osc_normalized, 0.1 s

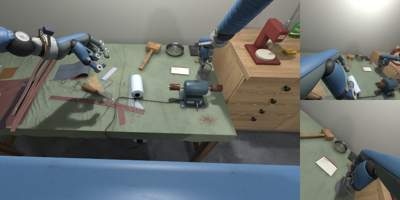R 891 -311 137, 2 -12 -99, 100 1 2, 8, tips 28 58 198, 37 89 200, 7 93 200, -22 85 194. L 671 233 291, 0 -71 -71, -100 0 0, 26, tips 29 -39 176, 30 -111 179, 11 -70 119, -18 -64 106. Camera 97 5 740, 61 2 -79, 3 -100 0

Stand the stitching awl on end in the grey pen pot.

[0.000, 0.000, 0.000, 0.000, 0.000, 0.000, 0.83, 0.000, -0.016, 0.002, 0.000, 0.014, 0.000, 0.000, 0.011, 0.001, 0.000, 0.007, 0.000, 0.000, 0.000, 0.000, 0.000, 0.000, 0.000, 0.67, 0.000, 0.000, 0.000, 0.000, 0.000, 0.000, 0.000, 0.000, 0.000, 0.000, 0.000, 0.000]
